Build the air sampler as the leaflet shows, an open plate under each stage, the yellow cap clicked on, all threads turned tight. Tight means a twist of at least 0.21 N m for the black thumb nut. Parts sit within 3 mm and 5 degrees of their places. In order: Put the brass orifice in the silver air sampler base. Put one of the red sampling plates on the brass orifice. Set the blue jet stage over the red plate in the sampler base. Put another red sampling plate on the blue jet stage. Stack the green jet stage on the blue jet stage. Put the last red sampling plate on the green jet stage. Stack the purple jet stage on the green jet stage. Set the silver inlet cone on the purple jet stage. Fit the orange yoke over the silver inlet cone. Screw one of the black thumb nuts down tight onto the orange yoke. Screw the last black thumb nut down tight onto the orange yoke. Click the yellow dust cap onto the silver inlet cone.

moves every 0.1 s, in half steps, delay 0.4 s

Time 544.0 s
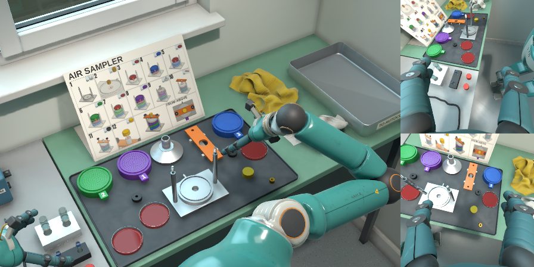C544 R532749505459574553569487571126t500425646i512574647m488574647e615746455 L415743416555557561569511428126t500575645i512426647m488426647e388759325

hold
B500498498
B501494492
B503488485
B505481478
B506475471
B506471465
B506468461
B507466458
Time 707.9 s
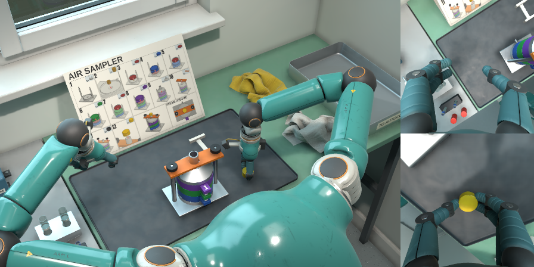C544 R537798517500600500500500600026t500478645i512521646m488522646e609718521 L431756483504591542600500492057t500538646i512464647m488464647e400720392

R487398495e494456490
R479398492498500499500
R470402487
R451416478
R431434471
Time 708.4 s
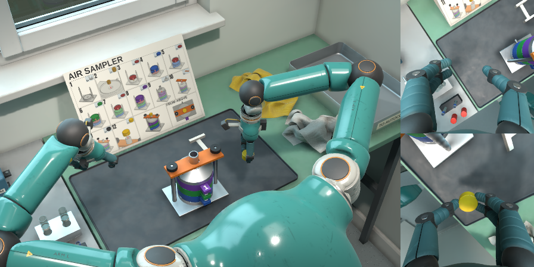C544 R536774516500600500499500600026t500478645i512521646m488522646e610708518 L431756483504591542600500492057t500538646i512464647m488464647e400720392

R417452464
R411462461e405472506
R408466459
R411468458
R420476462
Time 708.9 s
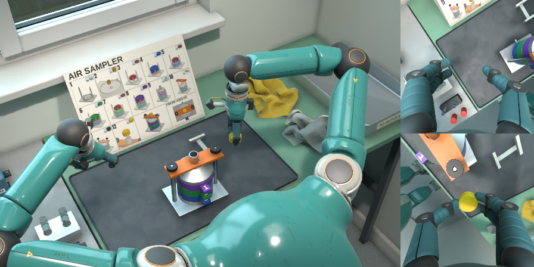C544 R521753509500600500499500600026t500478645i512521646m488522646e595700520 L431756483503591542600500492057t500538646i512464647m488464647e400720392

R434482470502500501500
R456496481
R474504489
R489508496
R496508500
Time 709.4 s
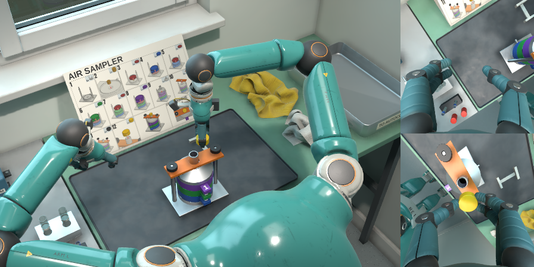C544 R499746499501600500499500600026t500478645i512521646m488522646e571695518 L431756483504591542600500492057t500538646i512464647m488464647e400720392

R500506500
hold
hold
hold
hold
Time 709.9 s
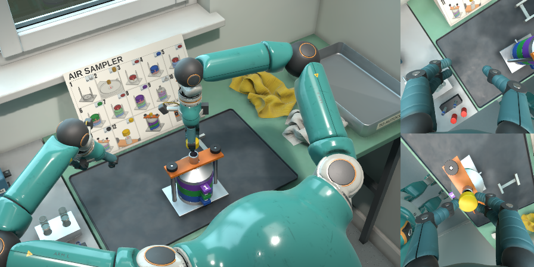C544 R495747497500600500499500600026t500478645i512521646m488522646e567696518 L431756483504591542600500492057t500538646i512464647m488464647e400720392

R503506499503500499500
R504510498505500499500
R501516498505500499500
R501520498e500500500
R500524500
R500524500
R500524500
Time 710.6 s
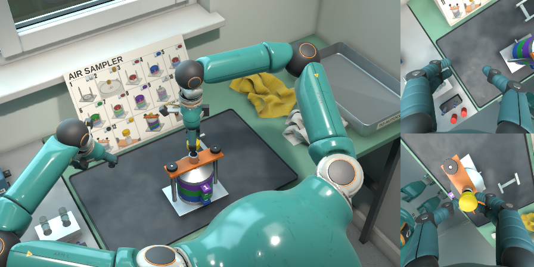C544 R496749497501600503499497600026t500478645i512521646m488522646e567696518 L431756483504591542600500492057t500538646i512464647m488464647e400720392

R500524500
R500520500t500525489m500478491
R500516500
R500514500
R500512500
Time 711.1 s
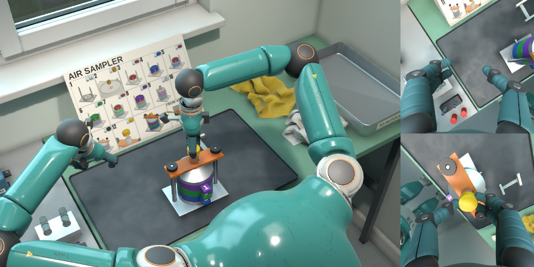C544 R496755497501600503499497600026t500478645i512521646m488522646e566698519 L431756483504591542600500492057t500538646i512464647m488464647e400720392

hold
hold
hold
R500508500
R501514498
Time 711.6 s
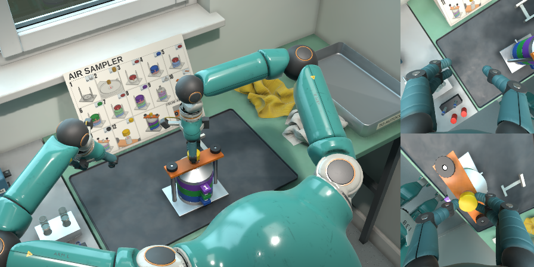C544 R496759497501600503499497600026t500478645i512521646m488521646e566699519 L431756483504591542600500492057t500538646i512464647m488464647e400720392

R501518498
R502522501
R502524501
R502524501t500526489m500479493
R502524501
hold
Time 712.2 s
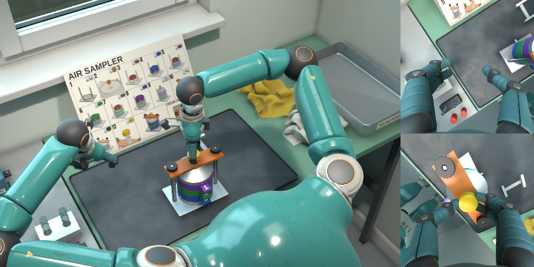C544 R496759497500600503500497600026t500479644i512521646m488522646e566700520 L431756483504591542600500492057t500538646i512464647m488464647e400720392

hold
R502516501
R502508501
R502502501
R502498501
R500496500
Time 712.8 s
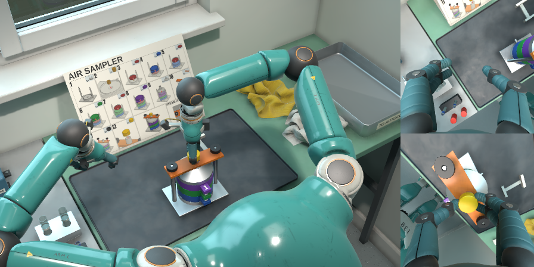C544 R496760497500600504500496600026t500478644i512521646m488522646e566700520 L431756483504591542600500492057t500538646i512464647m488464647e400720392

R500496500
hold
R500496500
hold
hold
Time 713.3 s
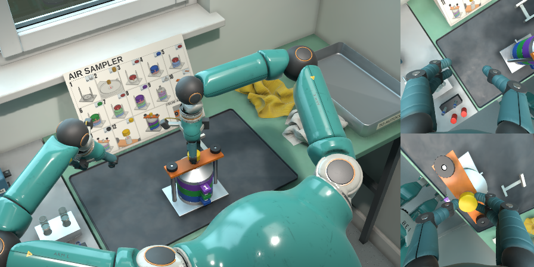C544 R496759497501600503499497600026t500478645i512521646m488521646e566700520 L431755483504591542600500492057t500538646i512464647m488464647e400720392

Rt500514495i500489497m500489497
R500494500t500501500i500500501m500500501
Rt500499500i500501500m500501500
Rt500498500i500503500m500502500
Rt500497499i500503499m500503499
R501496498t500496499i500505499m500504499
R503480502t500496500
R508462510500502500500m500503500
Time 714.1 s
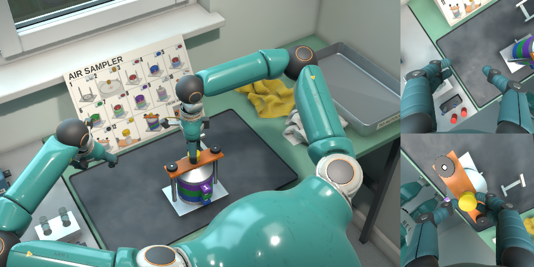C544 R496758497501600503499497600031t500475646i512523647m488524647e566699520 L431755483504591542600500492057t500538646i512464647m488464647e400720392

R523456528500506504500i500502500e539480497
R541464548500510512500e571488503
R557482564501516517500e601502507
R565500574499520521500
R568508578499520521500
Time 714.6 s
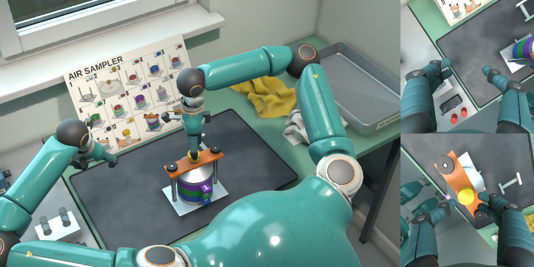C544 R499750501499600503502497600040t500471645i512528646m488528646e570696519 L431756483504591542600500492057t500538646i512464647m488464647e400720392

R568514578500518519500
R566514577502518520500
R567514575505520519500
R567514575505520519500
R567514575505518519500
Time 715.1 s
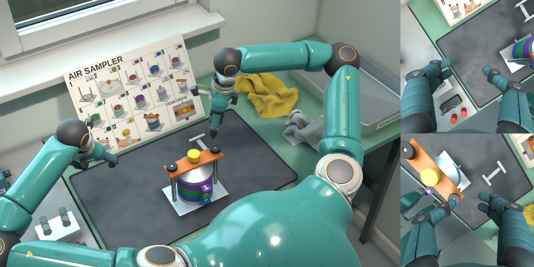C544 R514751519483598505518499598040t500471645i512528646m488528647e599701519 L431756483504591542600500492057t500538646i512464647m488464647e400720392

R564514573504518516500
R558512567504516516500
R545510553503512514500
R532506536502510508500
R515504518502506504500
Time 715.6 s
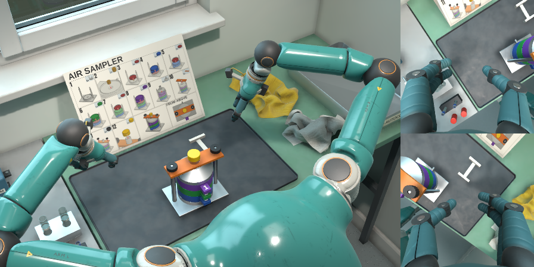C544 R532754540467594513535500594040t500471645i512528646m488528647e623707511 L431756483504591542600500492057t500538646i512464647m488464647e400720392

hold
hold
hold
hold
hold
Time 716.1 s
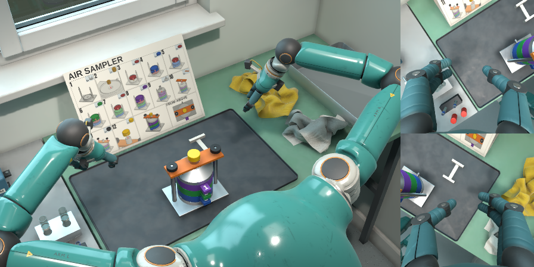C544 R539756548461591517542500591040t500471645i512528646m488528647e629708507 L431756483504591542600500492057t500538646i512464647m488464647e400720392

hold
hold
hold
hold
hold
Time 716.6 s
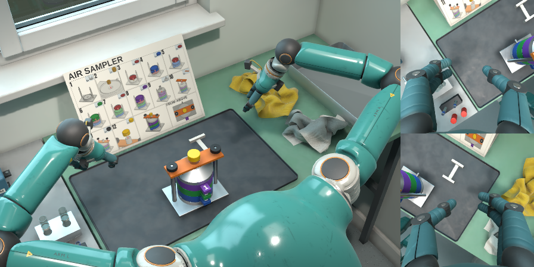C544 R539756548461591517542500591040t500471645i512528646m488528647e629708507 L431756483504591542600500492057t500538646i512464647m488464647e400720392

hold
hold
hold
hold
hold
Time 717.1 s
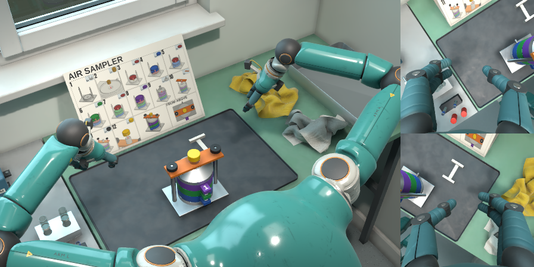C544 R539756548461591517542500591040t500471645i512528646m488528647e629708507 L431756483504591542600500492057t500538646i512464647m488464647e400720392

done
